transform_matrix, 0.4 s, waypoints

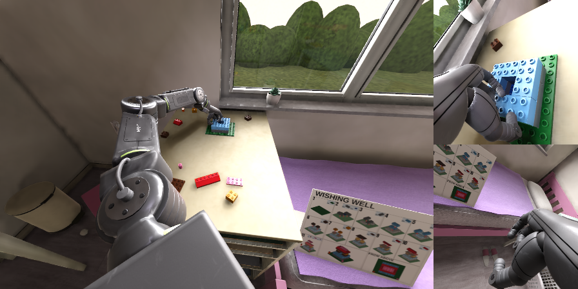R 420 -468 887, 0 0 -100, 99 14 0, 22, tips 14 15 90, 13 63 92, 5 37 62, -8 34 55, -18 33 50. L 485 634 858, 0 -3 -100, -100 0 0, 17, tips 14 -18 91, 14 -58 92, 5 -38 53, -9 -36 47, -18 -35 43. Base. Head 55 41. Camera 100 69 1301, 43 62 -66, 82 -57 0
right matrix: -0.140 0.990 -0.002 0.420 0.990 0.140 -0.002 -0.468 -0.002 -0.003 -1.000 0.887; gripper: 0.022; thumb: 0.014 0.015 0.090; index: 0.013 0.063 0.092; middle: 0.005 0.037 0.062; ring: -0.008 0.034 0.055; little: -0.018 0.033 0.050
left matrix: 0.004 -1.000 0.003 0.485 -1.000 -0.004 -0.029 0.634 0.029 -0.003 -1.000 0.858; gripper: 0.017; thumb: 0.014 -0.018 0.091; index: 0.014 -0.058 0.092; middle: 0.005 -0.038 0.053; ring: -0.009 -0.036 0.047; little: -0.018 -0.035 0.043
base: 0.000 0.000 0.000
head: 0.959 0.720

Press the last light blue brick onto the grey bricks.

right middle: 0.005 0.037 0.061; little: -0.018 0.033 0.049
left matrix: 0.062 -0.998 0.008 0.511 -0.998 -0.062 -0.016 0.623 0.017 -0.007 -1.000 0.876; gripper: 0.022; thumb: 0.014 -0.016 0.091; index: 0.014 -0.062 0.092; middle: 0.005 -0.037 0.055; ring: -0.009 -0.035 0.049; little: -0.018 -0.034 0.043
